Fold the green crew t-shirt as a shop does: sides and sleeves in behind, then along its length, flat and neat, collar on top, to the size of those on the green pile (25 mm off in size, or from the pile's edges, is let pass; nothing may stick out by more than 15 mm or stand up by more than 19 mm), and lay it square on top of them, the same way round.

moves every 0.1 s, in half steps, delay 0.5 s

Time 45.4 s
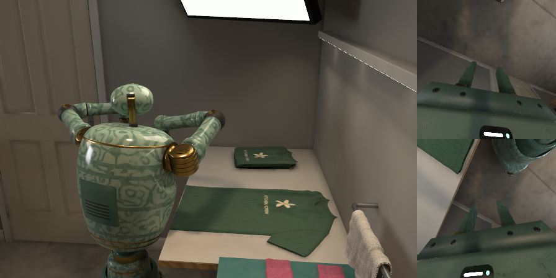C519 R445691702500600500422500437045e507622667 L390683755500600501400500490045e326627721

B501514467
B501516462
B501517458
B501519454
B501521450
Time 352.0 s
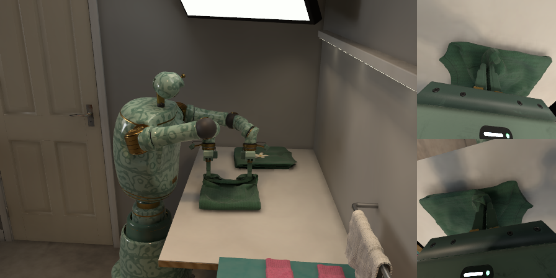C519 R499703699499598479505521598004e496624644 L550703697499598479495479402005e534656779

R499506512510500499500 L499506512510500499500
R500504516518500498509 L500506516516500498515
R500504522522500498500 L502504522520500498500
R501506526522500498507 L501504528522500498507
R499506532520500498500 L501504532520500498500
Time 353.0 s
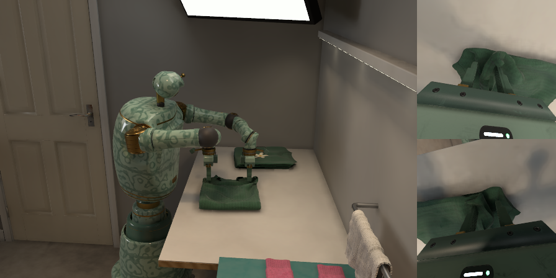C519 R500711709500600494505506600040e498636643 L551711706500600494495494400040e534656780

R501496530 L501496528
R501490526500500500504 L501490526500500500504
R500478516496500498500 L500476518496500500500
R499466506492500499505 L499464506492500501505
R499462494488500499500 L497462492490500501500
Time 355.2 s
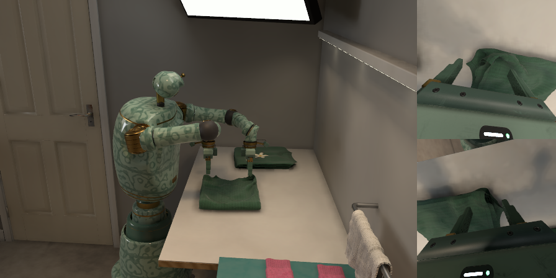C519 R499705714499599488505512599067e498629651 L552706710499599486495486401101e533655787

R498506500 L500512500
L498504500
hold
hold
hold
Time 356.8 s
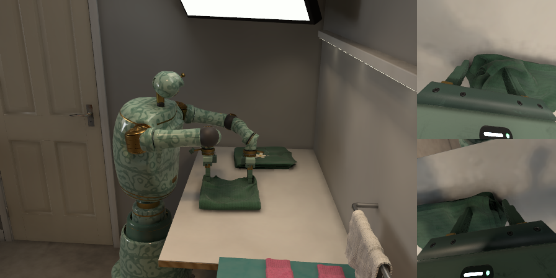C519 R498714713499600490505510599067e499636650 L552716712499599489495489401070e532660787

L498500500
hold
hold
hold
L498500500
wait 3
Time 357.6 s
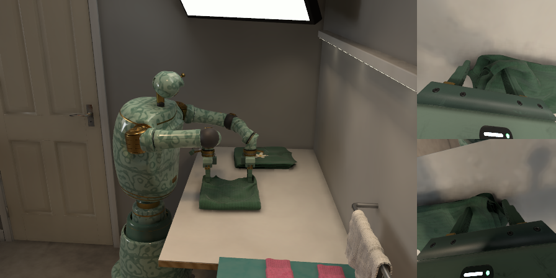C519 R498715713499600490505510599067e499636650 L552716713499599489495489401070e532660788

R500502500498500500500 L498498496496500500507
R500504500496500500500e501506510 L497498494492500499500
R498504500494500501500e501506514 L498502496
R498504500492500501500 L498506498498500500500
R500506500 L500508500
R500504500496500498500 L500506500
R498502500
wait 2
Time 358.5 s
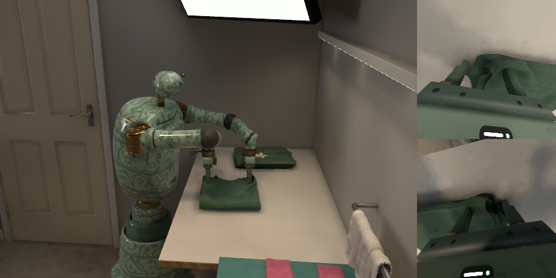C519 R498716712499599487505513599067e499637652 L552716713500599486495486401077e531661789

hold
hold
L498502500
R500502500498500500500 L500502500502500500500
L500502500
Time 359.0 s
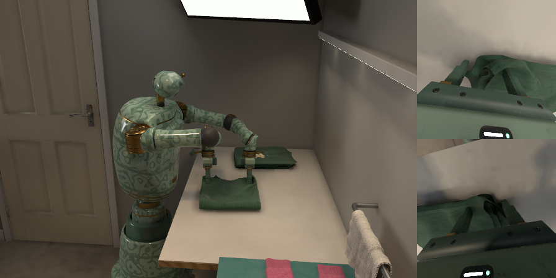C519 R498717713499599484505516599067e499637654 L552717713499599486495486401077e531661789

L500502500502500500500
hold
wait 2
R498502500502500500500 L498502500502500500500
R498502500504500500500
L498502500502500500500
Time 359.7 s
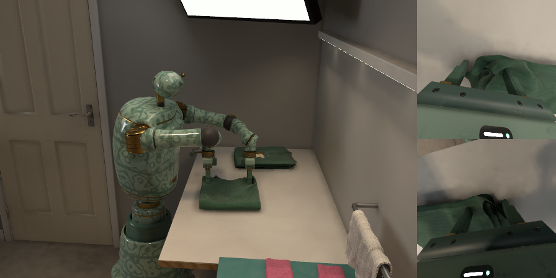C519 R498717713499599483505517598067e499637655 L552718713499599487495487401077e531661788

hold
hold
hold
R500500500
L500504500
R500502500
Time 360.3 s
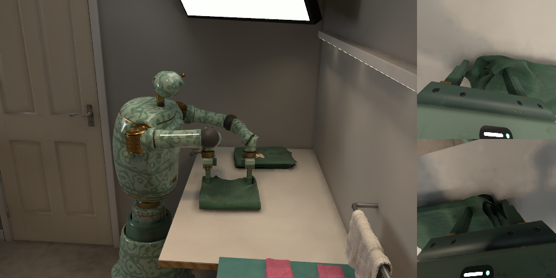C519 R498718713499599485505515599067e499637653 L552718712500599488495488401077e531661787

R500504500 L500506500
hold
hold
hold
R500502500500500500500
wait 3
R500502500504500500500 L500506500502500500500
R500504500506500499496 L500506500506500499493
R500502496 L500504498
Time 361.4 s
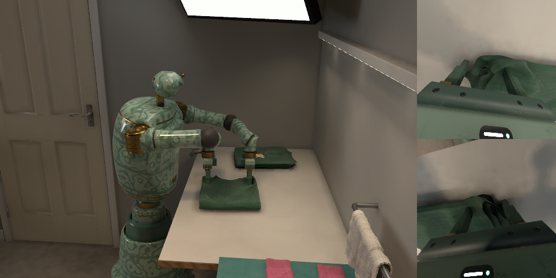C519 R498718713499599485505515599066e499638653 L552718712499599489495489401077e531661787

R499500494498500500494 L498504496500500500493
R499500494 L497506494
R499502494498500500494 L499506494498500500493
R499502492498500500500 L499504492
R499500494496500500495 L497504494500500500493
R499500494496500500500 L497504492498500500500
R499502494496500500495 L499506492498500500493
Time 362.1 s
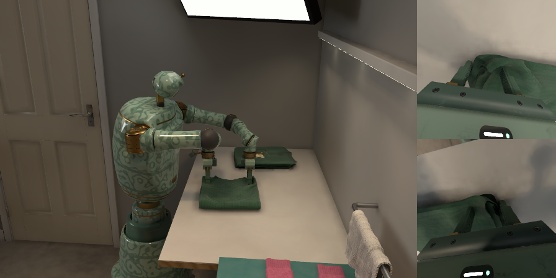C519 R498718712499599487505513599057e499638651 L552718712500600490495490401064e532661786

R499502494496500500500 L499506492498500500500
R499500494496500500495 L499504494498500500494
R499500494496500500500 L499504494496500500500
R499502494496500500500 L500506496496500500500
hold
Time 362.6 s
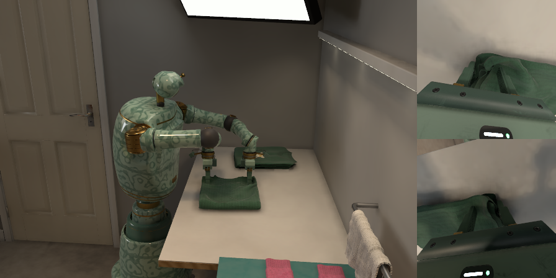C519 R498718710499599484505516599042e499637652 L551718710499599488495488401044e532662785

L498506498
hold
hold
hold
R500502496500500500495 L500504498500500500495
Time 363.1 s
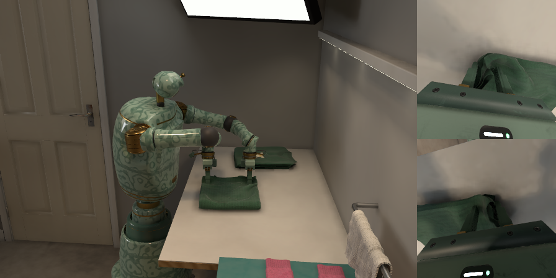C519 R498718709499598481505520598037e499636653 L552718708499599484495484401038e531663785

R499502494500500500490 L499504494498500500490
R499502492498500500500 L499506494496500500500
R499502492494500501493 L500506496496500500493
R499502492492500501500 L499504494494500501500
R499502492494500501493 L499506494492500501493
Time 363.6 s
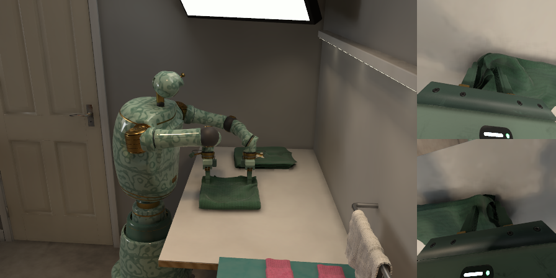C519 R498718709499598481505519598033e499636653 L551718708499599484495484401034e531663785

R499502492 L497506494
R499502494 L497506494
hold
hold
R500502498500502500492 L498506500500500500492
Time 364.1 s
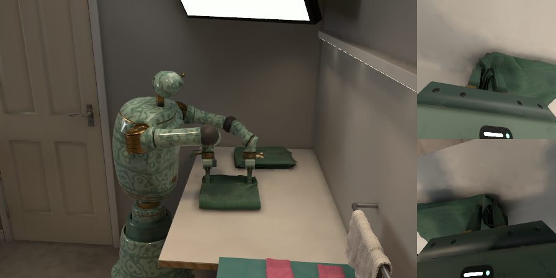C519 R498718707499597476505524597018e499635654 L551718706499598478495478403018e531664786

hold
R500504498500500500500
R500504498500500500493 L500506500502500502493
R498504498500500500493 L500506500502500502493
R500504498500500500495 L498510500502500500494
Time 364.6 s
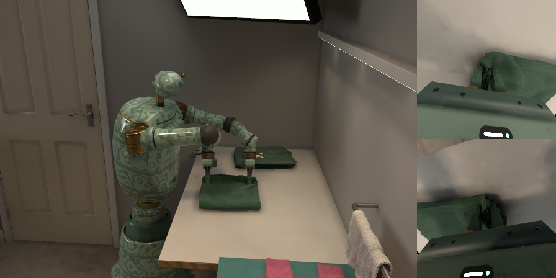C519 R498718706499597476505524597014e499634654 L551718705499597477495477403014e531664786

R500504500500500500495 L498510502502500500494
R500504500500500500495 L498510502502500500495
L498510502502500500495
R500504498 L498510502502500502495
hold
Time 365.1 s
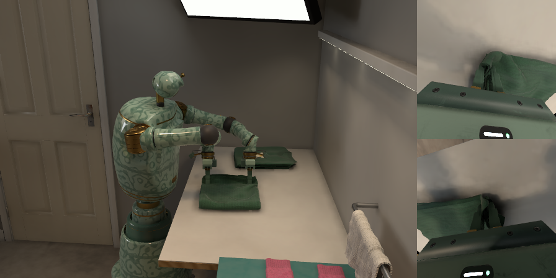C519 R498718706499597476505524597010e499634654 L551717705499597477495477403010e531664786

hold
hold
hold
hold
hold
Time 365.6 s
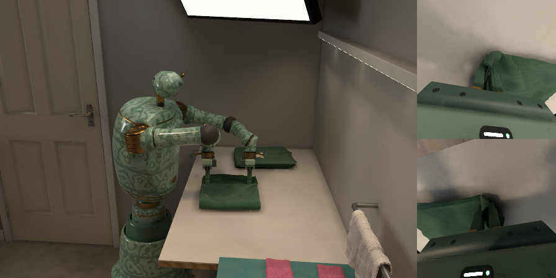C519 R498718706499597476505524597010e499634654 L551717705499597477495477403010e531664786

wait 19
L498508502
R500494498500498502500 L498500502500498500500
R500484498502496502500 L498488502500496500500
R500472498502494500500 L500476500
R500462498e497478488 L500464498502496500500
R500458498500498500500 L500458498
R500458496 L500456498
R498456496 L500456498
R498458498502500500500 L500458498
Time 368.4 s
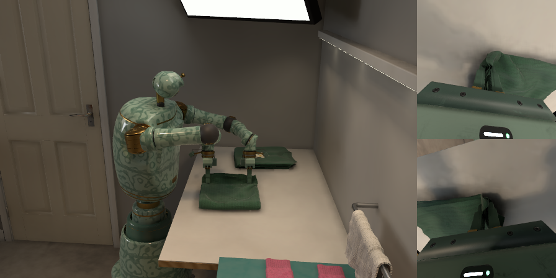C519 R498714706499597477503523597009e499632653 L551714705499597477497477403009e531663786

R500466498 L500466498
R500476498 L500476498
L500488498
R498496500
L498498500
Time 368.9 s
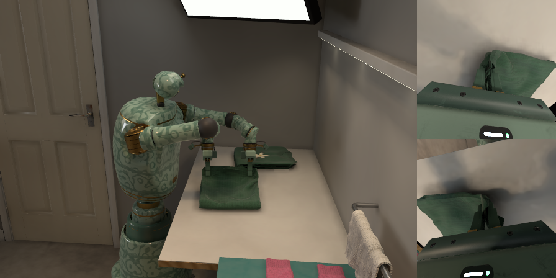C519 R498703705500597477502523597009e497624650 L551703704500597477498477403008e533656786

hold
hold
L500500500
hold
R500496500 L500496500
R500480498 L500480496
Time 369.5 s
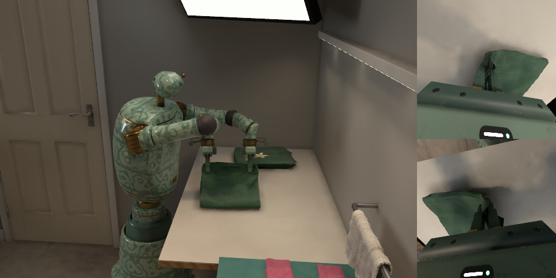C519 R498700705500597478502522597009e496621649 L551700704500597477498477403008e533654785

R499462494 L499462494
R501446488e486468483 L499444490e502484496
R501436486e484462481 L501434488e507452485
R501430488e480456484 L503432488e506440483
R501430488498498500500 L503430488502498500500
R506430483498496500500 L505430489500496498500
R510434479496494498500 L509432493498492496500
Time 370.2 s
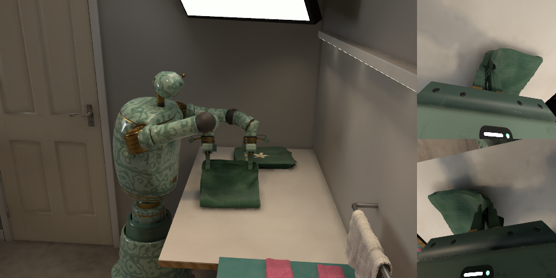C519 R498693704500598478502522598009e495617647 L551693703500597477498477403008e534651784

R512434479496492496500 L512434495496490496500
R512434481495490494500 L514434495495490494500
R512434479495490494500e476470482 L514434495497490494500
R516436478495488494500 L514434497497488494500
R522446480495484492500 L517444504495484492500
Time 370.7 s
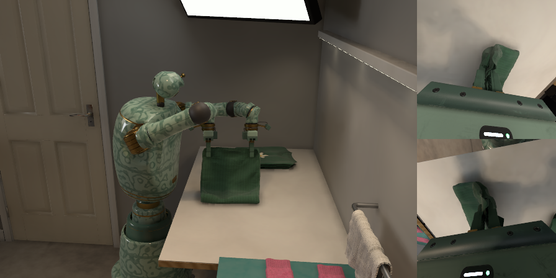C519 R500674699501597477499523597009e489605642 L553675700502597477501477403008e535637780

R526454483493480491500 L519452514493480491500
R528456483491478491500 L522456520491478491500
R528456483491478491500 L524456520491478491500
R528456483491478491500 L522456518491478489500
R530458483491478491500 L522458518493476489500
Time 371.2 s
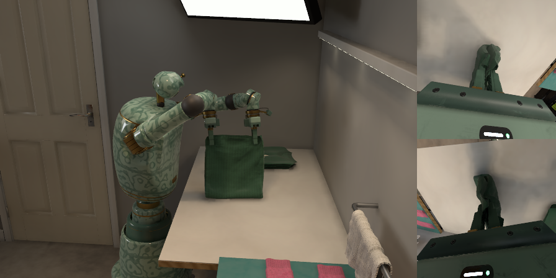C519 R504658694509596474490527596009e482597638 L557658699509596474510473404008e534627779

R533462489493476491500 L522462522493476491500
R533468493493476491500 L523468528493478491500
R538474498495476488500e511518493 L523474532495478490500
R538478502495478488500e516522494 L521478534497476490500
R540480502495478490500 L521480534497476490500
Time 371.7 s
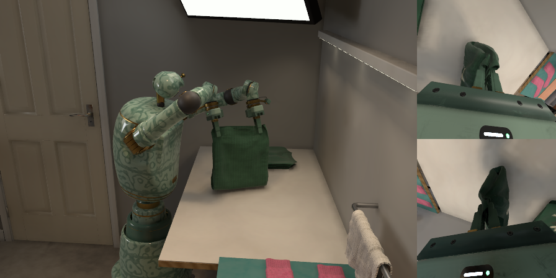C519 R512647689523593470474535590009e479593636 L563647704524593470526465410008e532621785

R539482504495476490500 L522480536495476490500
R539482504495476490500 L522480536495476490500
R541480504495476490500 L522480536495476490500
R540480502495476490500 L521480534497476490500
R541480504497476488500 L522480538497478490500
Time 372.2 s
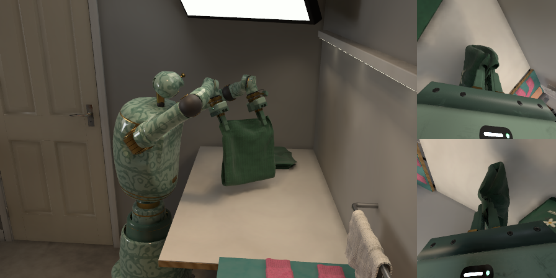C519 R523640688537589472459542581009e482597635 L569640712537589473541458419008e530618791

R538484514497478488500 L518482544497478490500
R535488527497480490500e524534516 L517486551497478490500
R532490539497480490500e527534529 L514490561497480490500
R531492547499480490500e525532534 L513494567499482492500
R529494551499482492500e524530540 L511494569499482492500
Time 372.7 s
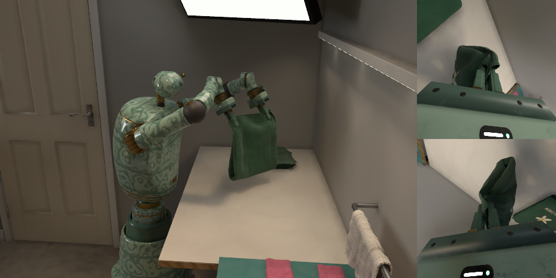C519 R534635689550584479446549568009e486604634 L575635722550584479554451431008e527616797

R529494553499482492500e524530540 L511492569499482492500
R529494553499482490500e520534540 L511494569499482492500
R529492551501482490500 L511494569499482492500
R529492551501482490500 L511492569499482492500
R527494552499482490500 L509494567501482492500
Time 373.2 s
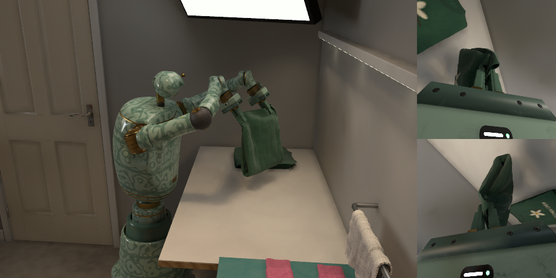C519 R543633699559580487439555557009e492613641 L579633738560579487561445443008e523617807

R522496542499486492500 L507496556501486494500
R515496529499490494500 L506496538499490494500
R507496513 L502496518
hold
L500498500500498500500
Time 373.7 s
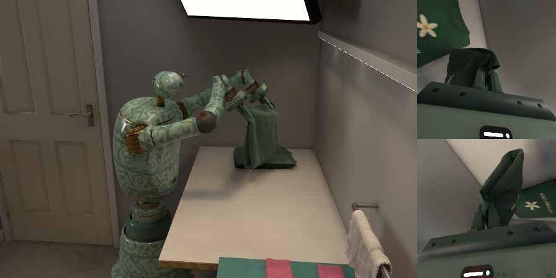C519 R551632712566575495435559548009e496619650 L582632754566575495565440452008e519619816

hold
hold
hold
hold
hold
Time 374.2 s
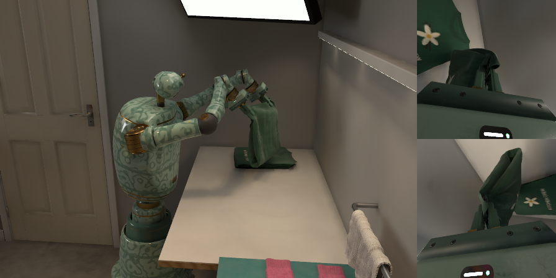C519 R554631717568573499435562544009e497623655 L583631761568573500566438456008e516621820

hold
hold
hold
hold
hold
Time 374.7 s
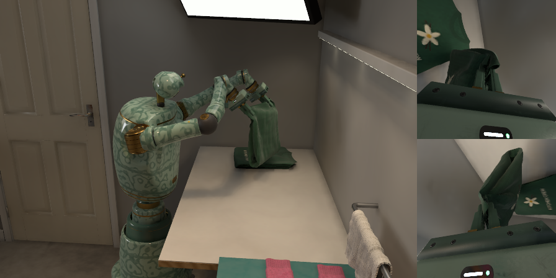C519 R554631717568573499435562544009e497623655 L583631761568573500566438457008e516620820

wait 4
B500499503
B501495512
B501490525
L498498498 B502485539
B503480552
B504476563
B505473570
B505472574
B505471575
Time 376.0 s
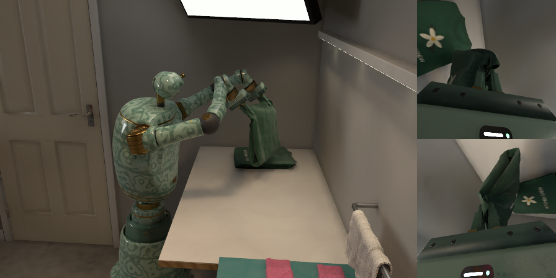C519 R553631722568573504432561539009e501623657 L580631769568573504569438461008e509620823

B505472574
B505473569
B504476561
R500498498500498500500 B503480552
R498498498 B502485540
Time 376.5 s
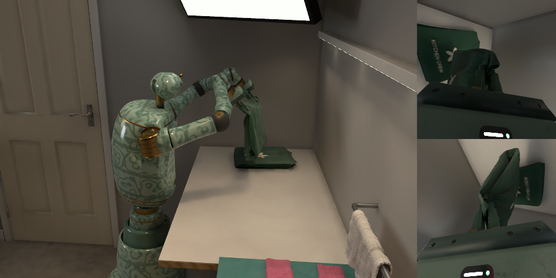C519 R548631743565573521424562521009e514622666 L562631794565573521576438480008e480620829

B502490526
B501496512
hold
hold
hold
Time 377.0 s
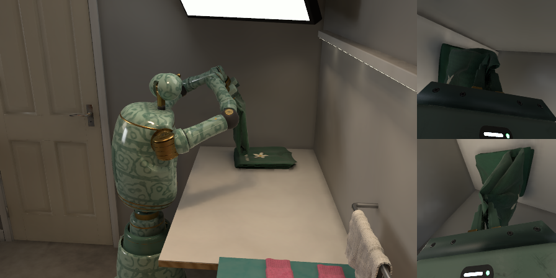C519 R540631758559573534421561504009e523623676 L542631811559573535579438496008e455620827

hold
hold
hold
hold
hold
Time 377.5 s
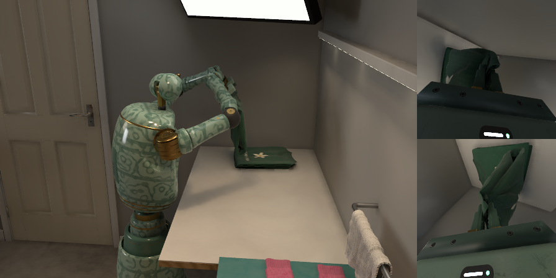C519 R539631759558573536421561502009e524623677 L540631813558573536579438498008e453620827

hold
hold
hold
hold
hold
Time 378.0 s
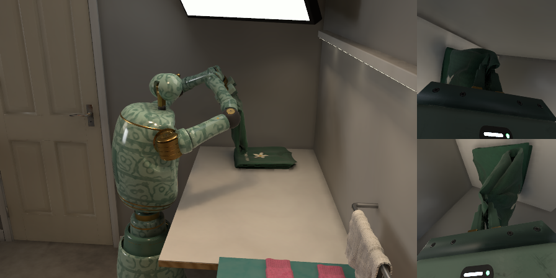C519 R539631759558573536421561502009e524623677 L540631813558573536579438498008e453620827

hold
hold
R492504499 L492504499
R486512499 L484510500
R478518500 L478516500
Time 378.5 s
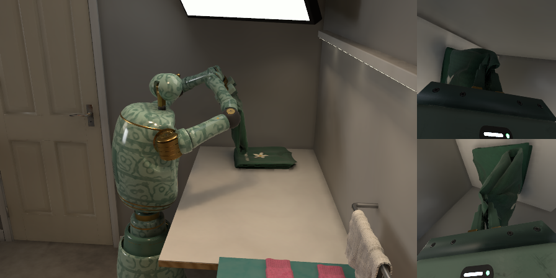C519 R539631759558573536421561502009e524623677 L540631813558573536579438498008e453620827

R474522501 L474520501
R472524501 L472522501
R474524499 L474522501
R480528498 L480524500
R486530499 L488528501
R494532499 L494530501
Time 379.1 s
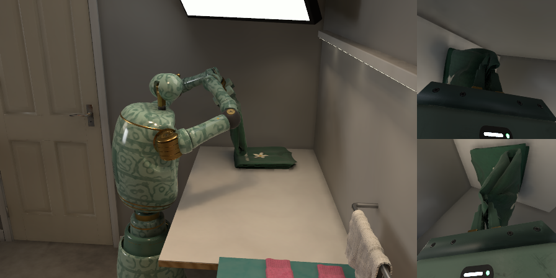C519 R535635760558573536421562502009e524624677 L536635813558573536579438498008e449622829

R500532500 L498530500
R512528499 L512524499
R522522498 L524522498
R530518497 L530518497
R530516497e507532493 L530518499
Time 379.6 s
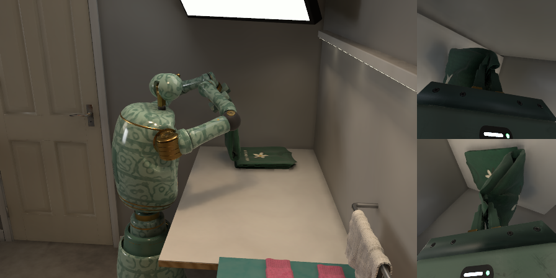C519 R531642760558573536421562502009e525625677 L532641813558573536579438498008e445625831

R530514497 L530514499
R530514499 L532512499
R532512499 L532512497
R532510497 L532512497
R532512497 L532510499
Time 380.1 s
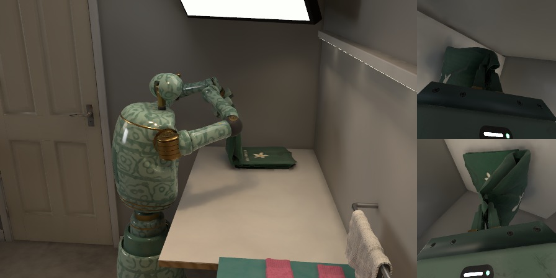C519 R537649760558573536421561502009e527633676 L538648813558573536579439498008e448628830

R530512497 L532510497
R530512499 L532514497
R530514499 L532514499500500498500
R528516499502498498500 L530516499
R530516497 L530516499500500498500
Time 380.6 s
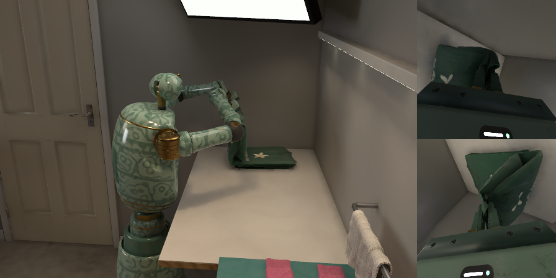C519 R545653759558573535421561502009e528639674 L547652813558573536579439498008e455629828

R530514497500500498500 L530516497
R528514497 L528516497500500498500
R522512498500500498500 L524512498
R516508498 L516508498
R508502499500500498500 L508502499
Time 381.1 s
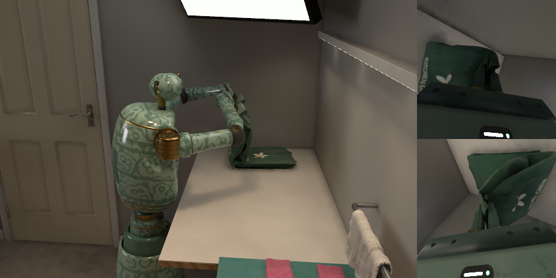C519 R553657759558573536421562502009e529642672 L555656812558573536579438498008e460631826

hold
L498498500
hold
hold
hold
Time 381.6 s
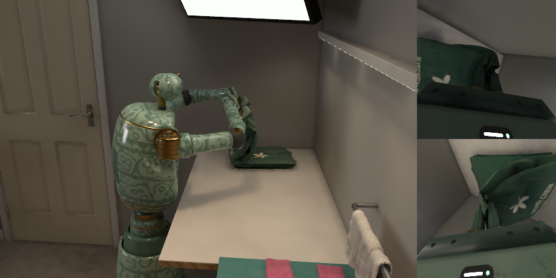C519 R559660759559572536422563502009e529645671 L561659812559572536578438498008e466633824

R506500499 L506498499
R514500499 L514500499
R522502498 L522502498
R526502497 L528502497
R528502497 L528502499500500498500
R528504497 L528504499
R526506497 L528506499e519498486
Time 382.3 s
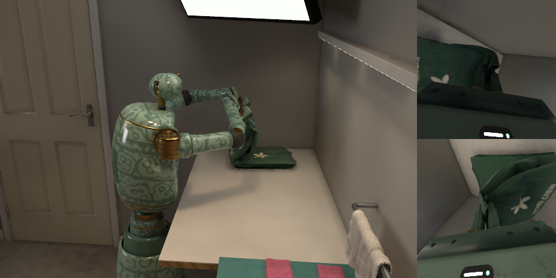C519 R561661759559572536422563502009e529645671 L563660812559573536578438498008e467633823

R526506497500500498500 L528508497502498498500
R526508499500500496500 L526508497502498496500
R526508499 L524510498
R520506498 L520506500
R514504499 L516502498500500498500
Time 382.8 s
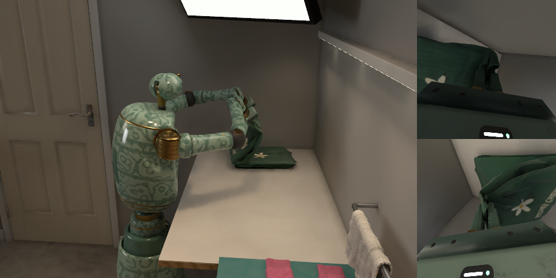C519 R568662759559572536422563502009e529646671 L571661812559572535578437498008e473633819

hold
hold
hold
hold
hold
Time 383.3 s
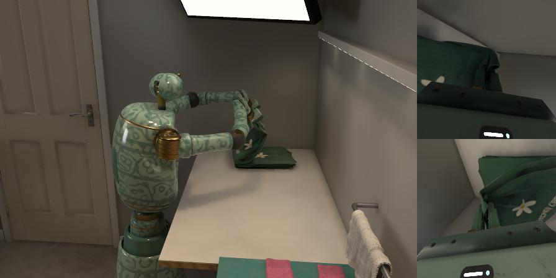C519 R574664759560571535423564502009e529646671 L577663812560571536577436498008e476634816

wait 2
R508502497 L508502499
R518506496 L518508498
R524512498 L526514497
R528518497500498498500 L528518497
R526522497 L528522495500500498500
R524524498 L526524497
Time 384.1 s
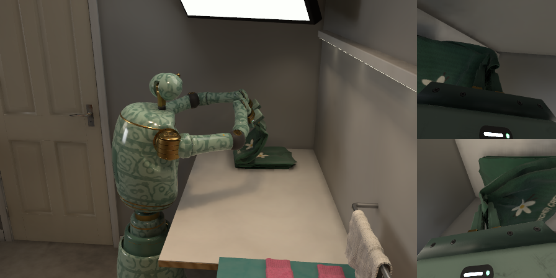C519 R575664759560571535423564502009e529647671 L577663812560571536577436498008e477635816

R524526498502500498500 L524526498500500498500
R524526498502500496500 L524526498500500496500
R524526496500500496500 L522528498
R522526498 L522528498
R518528498500500498500 L522528498500500496500
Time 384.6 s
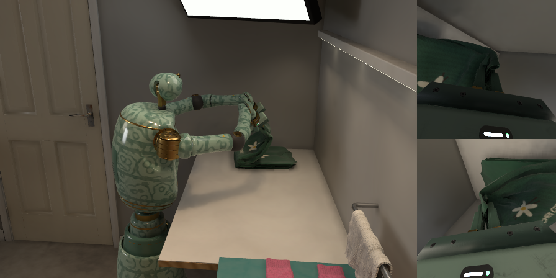C519 R582669758560571536423564502009e529648671 L584669811561571536576436498008e482637812

R518530498500500496500 L520530498
R520530496500500496500 L518530498502500496500
R518528498500500496500 L520530498502500496500
R518530498502500496500 L518530496500500496500
R516532498 L518530496500500496500
